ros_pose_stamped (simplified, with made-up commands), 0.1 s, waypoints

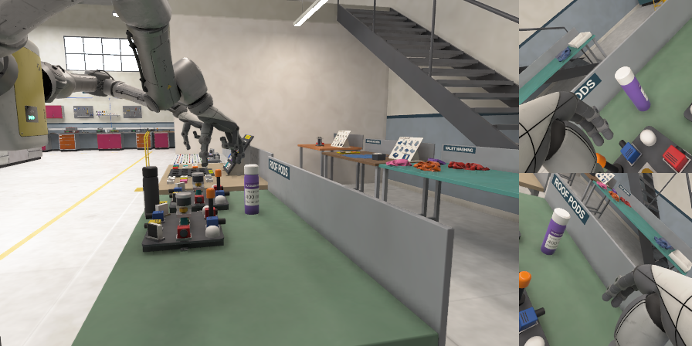R 591 -132 254, 0 0 -100, 93 38 0, 89, tips 10 -2 134, 26 104 135, 7 104 135, -11 44 71. L 586 391 258, 0 0 -100, -94 35 0, 45, tips 14 -20 134, 26 -81 136, 7 -82 136, -11 -43 71. Base. Camera 422 -1014 349, 30 94 -15, 95 -30 -1
right_pose: {position: {x: 0.5910, y: -0.1322, z: 0.2540}, orientation: {x: 0.558, y: 0.830, z: -0.001, w: 0.000}}
right_gripper: {position: 0.0891}
right_thumb: {thumb_x: 0.0100, thumb_y: -0.0017, thumb_z: 0.1338}
right_index: {index_x: 0.0259, index_y: 0.1035, index_z: 0.1354}
right_middle: {middle_x: 0.0070, middle_y: 0.1038, middle_z: 0.1350}
right_ring: {ring_x: -0.0109, ring_y: 0.0437, ring_z: 0.0712}
left_pose: {position: {x: 0.5863, y: 0.3912, z: 0.2585}, orientation: {x: 0.572, y: -0.821, z: -0.002, w: 0.001}}
left_gripper: {position: 0.0447}
left_thumb: {thumb_x: 0.0136, thumb_y: -0.0205, thumb_z: 0.1339}
left_index: {index_x: 0.0258, index_y: -0.0809, index_z: 0.1357}
left_middle: {middle_x: 0.0073, middle_y: -0.0817, middle_z: 0.1357}
left_ring: {ring_x: -0.0110, ring_y: -0.0434, ring_z: 0.0708}
base: {forward: 0.0000, left: 0.0000, turn_left: 0.000}

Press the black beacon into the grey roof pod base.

finished: true
